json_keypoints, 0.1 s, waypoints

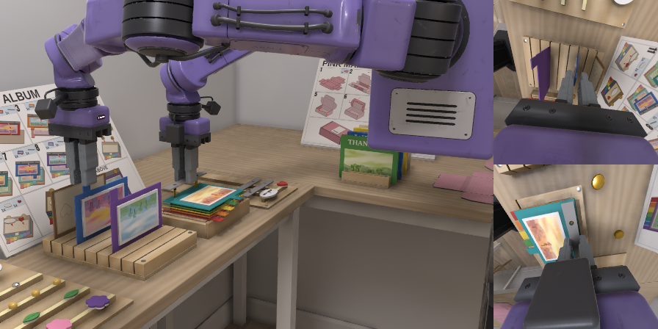R 535 -55 60, 0 0 -100, 100 -10 0, 17. L 603 190 117, -1 0 -100, 100 -10 -1, 15. Base. Camera -8 974 400, 35 -90 -26, -93 -37 1
{"right": {"points": [534.7, -55.1, 180.3, 516.7, -53.1, 60.2, 553.2, -56.7, 60.3]}, "left": {"points": [603.7, 190.0, 236.7, 619.8, 188.7, 116.5, 585.3, 192.0, 116.9]}, "base": [0.0, 0.0, 0.000]}

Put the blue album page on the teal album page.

{"right": {"points": [534.4, -55.3, 170.1, 524.4, -54.6, 50.1, 544.3, -56.5, 50.1]}, "left": {"points": [603.1, 189.5, 228.5, 620.0, 188.6, 108.4, 585.5, 192.3, 108.6]}, "base": [0.0, 0.0, 0.001]}
